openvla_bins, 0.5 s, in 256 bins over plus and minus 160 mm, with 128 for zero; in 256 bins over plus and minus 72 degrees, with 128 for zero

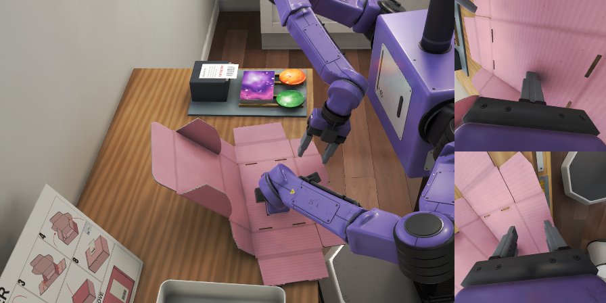R 223 6 1322, -28 72 63, 95 28 11, 56. L 109 116 1268, -1 21 98, 13 97 -21, 0. Base. Camera 980, -7 -73 -68

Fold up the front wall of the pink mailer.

138 141 127 131 119 122 152 129 131 130 128 128 128 0 128 128 128
